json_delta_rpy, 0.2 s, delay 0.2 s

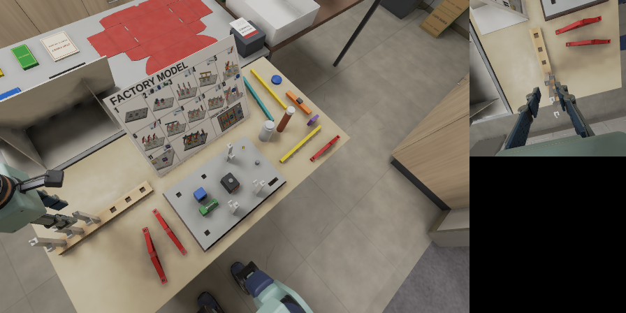R 532 157 180, 0 0 -100, -100 1 0, 38. Base. Camera 251 -55 741, 24 -32 -92, -63 -77 10

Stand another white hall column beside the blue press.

{"arm": {"position": {"x": 0.3, "y": -7.3, "z": -17.7}, "rotation": {"roll": 0.2, "pitch": -0.2, "yaw": 1.0}}}
